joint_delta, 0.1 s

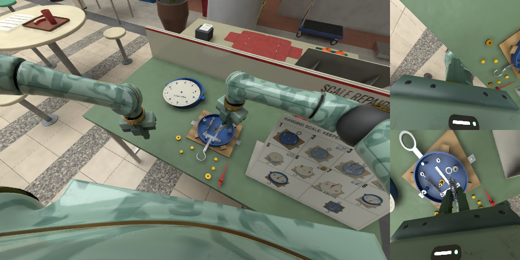R joints 73 19 -89 85 101 -99 138, 469 -65 130, 0 0 -100, -65 -76 -1, 14. L joints 97 53 -125 120 94 -72 106, 359 250 132, 0 0 -100, 26 -97 0, 0. Torso joints 410. Base. Head 9 58. Camera 110 11 633, 52 9 -85, 16 -99 0

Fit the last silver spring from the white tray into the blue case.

R500501500500500501498486 L500498500500501499502500 B513547430 E500500
